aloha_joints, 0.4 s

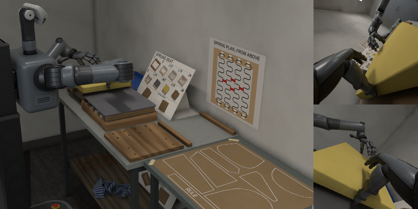R joints 84 46 -85 110 87 -14 2, 516 160 132, 7 43 -90, 15 89 44, 96, tips 16 -13 122, 28 100 125, 6 100 125, -13 40 66. L joints 9 37 32 100 106 -88 -72, 535 373 142, 50 -47 -72, -17 77 -62, 94, tips 16 11 122, 28 -100 125, 6 -100 125, -17 -100 121. Torso joints 585. Base. Camera -581 -1996 960, 52 77 -38, 83 -56 1
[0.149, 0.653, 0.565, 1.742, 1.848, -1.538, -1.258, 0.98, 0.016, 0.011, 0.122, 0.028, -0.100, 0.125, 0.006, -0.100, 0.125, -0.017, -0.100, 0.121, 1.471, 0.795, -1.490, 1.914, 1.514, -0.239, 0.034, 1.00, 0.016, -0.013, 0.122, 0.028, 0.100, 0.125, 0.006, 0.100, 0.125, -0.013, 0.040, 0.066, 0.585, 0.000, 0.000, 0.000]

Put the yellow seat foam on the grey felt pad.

[0.075, 0.513, 0.436, 2.021, 1.732, -1.379, -1.126, 0.76, 0.026, -0.020, 0.126, 0.029, -0.100, 0.125, 0.006, -0.100, 0.125, -0.018, -0.100, 0.121, 1.310, 1.055, -1.319, 2.074, 1.854, -0.342, -0.365, 0.79, 0.020, 0.022, 0.126, 0.028, 0.100, 0.125, 0.006, 0.100, 0.125, -0.013, 0.040, 0.066, 0.584, 0.000, 0.000, 0.000]
